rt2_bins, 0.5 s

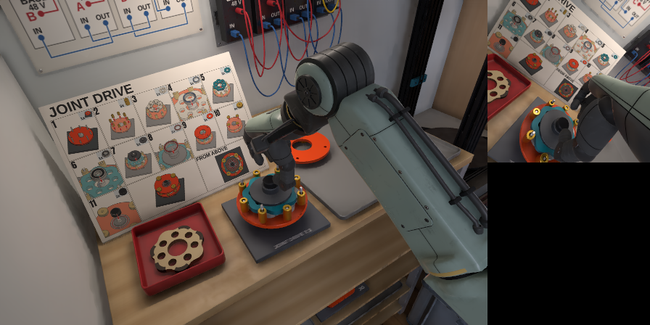R 541 48 124, 4 0 -100, 100 0 4, 27, tips 22 24 129, 22 88 130, 8 52 90, -13 48 79. Base. Camera 155 265 504, 72 -31 -62, -48 -87 -11

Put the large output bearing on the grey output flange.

0 122 67 132 128 129 128 179 126 124 132 128 132 132 128 128 128 128 128 128 128 128 128
